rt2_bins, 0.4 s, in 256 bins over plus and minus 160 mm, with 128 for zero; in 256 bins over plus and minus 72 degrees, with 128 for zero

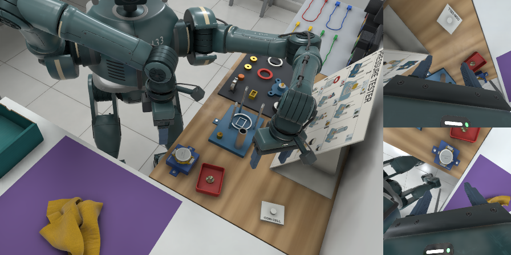R 361 26 166, -1 0 -100, 100 -7 -1, 80. L 499 280 135, 0 0 -100, 0 -100 0, 70. Base. Camera 857 -72 804, -59 21 -78, 24 97 8

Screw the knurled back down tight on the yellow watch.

1 128 128 128 128 128 128 70 128 128 128 128 128 128 93 128 128 128
